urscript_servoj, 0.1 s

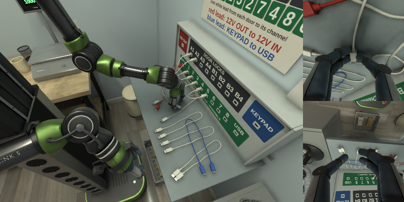R joints -11 -51 140 -42 -73 -75, 250 -258 167, 36 8 -93, -21 98 0, 23, tips 0 -21 145, 12 19 146, -12 20 147. L joints -28 8 75 -31 -57 -109, 528 13 18, 5 -17 -98, 89 46 -3, 10, tips 0 14 145, 12 -15 146, -12 -13 147. Torso joints 822. Base. Camera 267 -428 657, 16 62 -76, 95 -30 -5
servoj([-0.1977, -0.8832, 2.4414, -0.7338, -1.2660, -1.3163]) # right
rq_move(208) # right
set_thumb([0.000, -0.021, 0.145]) # right
set_index([0.012, 0.019, 0.146]) # right
set_middle([-0.012, 0.020, 0.147]) # right
servoj([-0.4953, 0.1361, 1.3160, -0.5478, -0.9895, -1.9029]) # left
rq_move(234) # left
set_thumb([0.000, 0.014, 0.145]) # left
set_index([0.012, -0.015, 0.146]) # left
set_middle([-0.012, -0.013, 0.147]) # left
set_torso([0.822])
set_base([0.000, 0.000, 0.0000])

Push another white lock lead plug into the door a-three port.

servoj([-0.1978, -0.8823, 2.4416, -0.7336, -1.2671, -1.3172]) # right
set_thumb([0.000, -0.020, 0.146]) # right
servoj([-0.4960, 0.1316, 1.3213, -0.5522, -0.9854, -1.8989]) # left
rq_move(255) # left
set_thumb([0.000, -0.003, 0.138]) # left
set_index([0.012, -0.002, 0.141]) # left
set_middle([-0.012, 0.002, 0.141]) # left
